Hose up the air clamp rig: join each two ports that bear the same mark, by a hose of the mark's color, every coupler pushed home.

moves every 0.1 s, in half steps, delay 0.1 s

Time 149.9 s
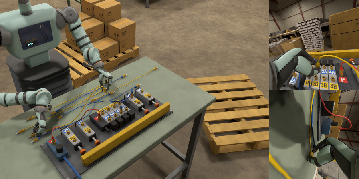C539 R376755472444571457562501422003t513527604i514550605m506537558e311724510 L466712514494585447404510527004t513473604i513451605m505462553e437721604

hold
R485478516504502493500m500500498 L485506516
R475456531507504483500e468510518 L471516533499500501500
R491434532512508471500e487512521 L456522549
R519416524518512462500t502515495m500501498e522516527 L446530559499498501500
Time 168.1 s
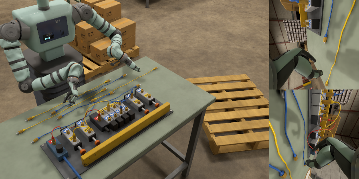C539 R414738516443564449567501426019t513517604i513562605m505536562e351726537 L512739603552571548433498575019t513483604i513439605m506464563e469713671

B499562500
B500558500
B500553500
B499546500
B499536501
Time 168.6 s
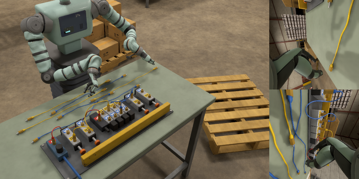C539 R438738538443564449567502426019t513517604i513562605m505536562e375726559 L536739625551572547434498575019t513483604i513439605m506464563e494713693

R493498496 B500525501
B500513500
hold
hold
hold
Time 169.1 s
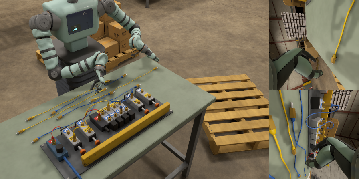C539 R445738544443564449567502426019t513517604i513562605m505536562e384726567 L542738631552571548433498575019t513483604i513439605m506464563e502713701

hold
hold
hold
hold
hold
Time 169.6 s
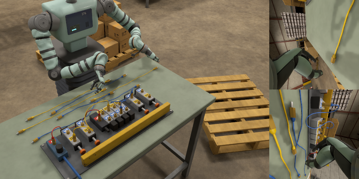C539 R445738544443564449567502426019t513517604i513562605m505536562e384726567 L543739632551571548433498575019t513483604i513439605m506464563e502713701

hold
R494520498 L493518496
R493542496 L493540493501500499500
R491546495e485502492 L493544493
R493542493 L493538493
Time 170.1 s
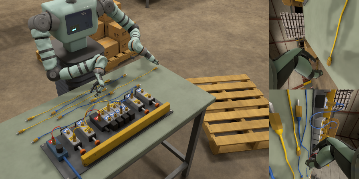C539 R444745543443564449567501426019t513517604i513562605m505536562e383726566 L542744630552571548433498575019t513483604i513439605m506464563e502714701

R494524498 L494522498
R496506499
hold
L497496500
R499496501
hold
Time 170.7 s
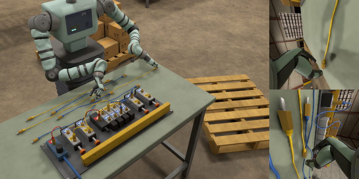C539 R443749542443564449567502426019t513517604i513562605m505536562e381726565 L541749630552571548433498575019t513483604i513439605m506464563e501715700

hold
hold
R499514501500504500500t500505500i500494500 L497514500t500494500i500504500
R500528503500506500500 L497528500
R500526503500504500500t500505500i500494500 L497528500i500504500
R499520501t500504500i500494500 L497518500t500495500i500504500
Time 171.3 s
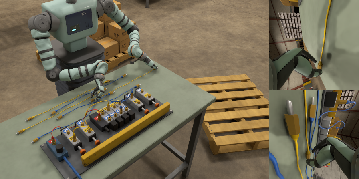C539 R444754543441564451565502424013t513521605i513557606m505536562e382726566 L541753630552571548433498575013t513478605i513442605m506464563e500716700

Rt500504500i500494500 L497508500i500504500e504494501
R497502500t500504500i501494500 Lt500496500i500504500
Rt500504500i501492499 Lt500496500i500505500
Rt499504500i501491499 Lt499496500i500505500
Rt500505500i501496499 Lt500495500i501506500
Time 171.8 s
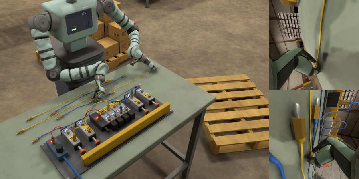C539 R444755543441564451565501424006t513526605i512554606m505536562e382726566 L541755629552571548433498575006t513473605i513446606m506464563e501715699

Rt500501500i501495499 Lt500497499i501504499
Rt501507498i502488497m500500499 Lt501491497i502510497m500500498
Rt501513495i503482494m500500497 Lt502485494i503516494m500500497
R496498502503500500500t502517494i504478492 L497494500t502484494i503517494
R499484504507500495500m500500497 L491470495495500503500t502484494i503518493m500500497
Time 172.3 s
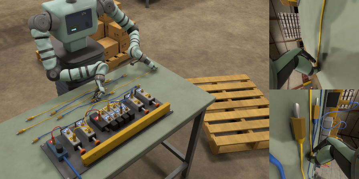C539 R444755543441564451565501424002t513529604i513552606m505537561e382726566 L541755629552571548433498575002t513470604i513448605m506464561e501715699

R503464505511500488500m500500497 L484442485488498508500t501487496i502514495m500500497
R510442506517500481500 L471426463480496514500t500492498i501509497
R514428502521500476500t501509497i500490496m500500497e506498500 L461422439471496517500t500490497i501511497m500500497e492522452
R518426489522502472500t502510496i500490495e509492490 L454430419466496520500t500488496i501512496e488526433
R523430475525502469500t501499502i499501502m500500505 L448442408466496520500t501486495i502514495m500500497e481530419
